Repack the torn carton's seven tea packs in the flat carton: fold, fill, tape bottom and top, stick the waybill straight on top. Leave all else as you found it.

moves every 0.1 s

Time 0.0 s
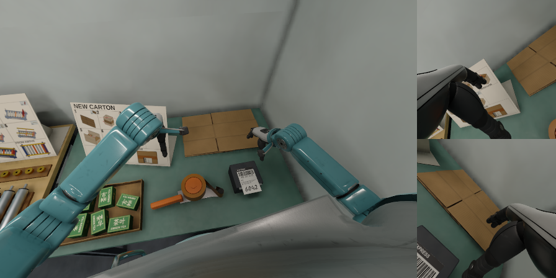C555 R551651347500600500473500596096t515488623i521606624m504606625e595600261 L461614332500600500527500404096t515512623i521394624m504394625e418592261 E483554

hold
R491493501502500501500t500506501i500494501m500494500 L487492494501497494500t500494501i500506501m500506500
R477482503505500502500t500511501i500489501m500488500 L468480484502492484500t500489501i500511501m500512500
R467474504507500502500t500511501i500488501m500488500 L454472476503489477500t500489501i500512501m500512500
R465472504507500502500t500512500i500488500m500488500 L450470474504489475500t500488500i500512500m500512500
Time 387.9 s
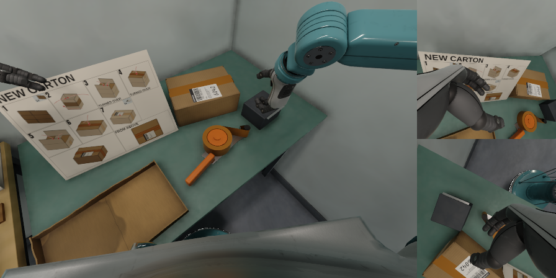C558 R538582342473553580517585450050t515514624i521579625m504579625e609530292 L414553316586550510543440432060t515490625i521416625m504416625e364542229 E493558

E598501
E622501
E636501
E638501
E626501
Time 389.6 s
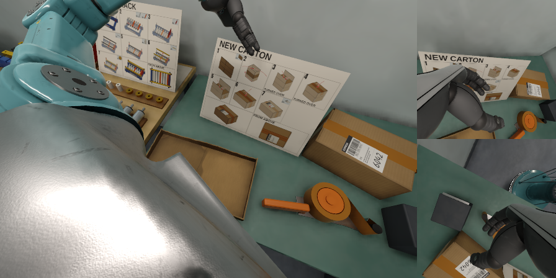C557 R613583259552553567468585458050t515514624i521579625m504579625e611531173 L523554348556550434467440427060t515490625i521416625m504416625e422542342 E549557

E407471
E382463
E368458
E367458
E380463
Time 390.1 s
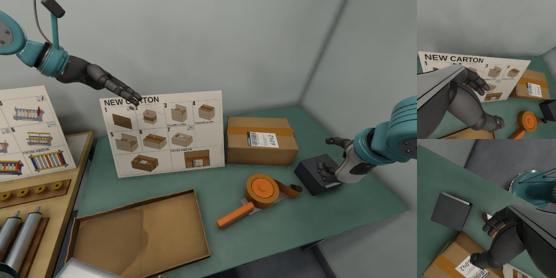C547 R578586316506553584496585447050t515514624i521579625m504579625e624534242 L453557339583550476513440421060t515490625i521416625m504416625e373546278 E515546

E406471
E441482
hold
hold
hold
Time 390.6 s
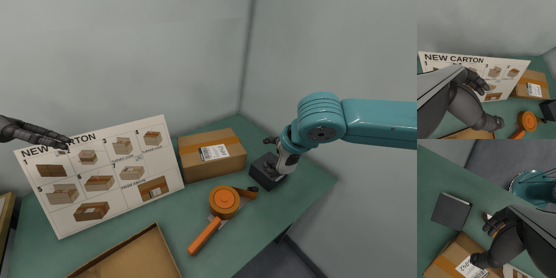C541 R544589336478553582514585449050t515514624i521579625m504579625e612537282 L419560317586550505539440430060t515490625i521416625m504416625e364549233 E496540

hold
hold
hold
hold
hold
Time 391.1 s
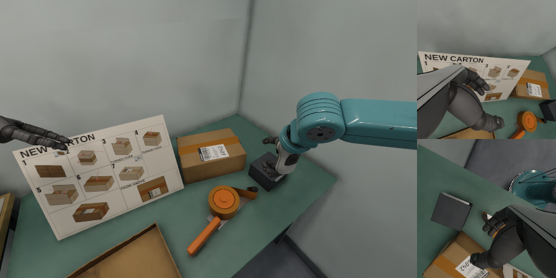C541 R544589336478553582514585449050t515514624i521579625m504579625e612537282 L418560317586550505539440430060t515490625i521416625m504416625e364549232 E496540

hold
hold
hold
hold
hold
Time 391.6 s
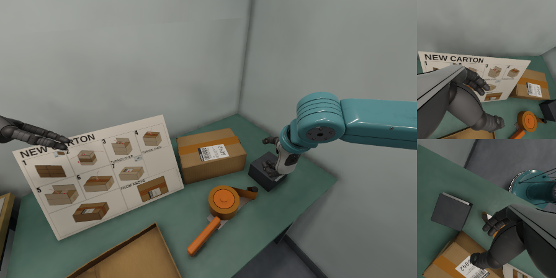C541 R544589336478553582514585449050t515514624i521579625m504579625e612537282 L418560317586550505539440430060t515490625i521416625m504416625e364549232 E496540

done
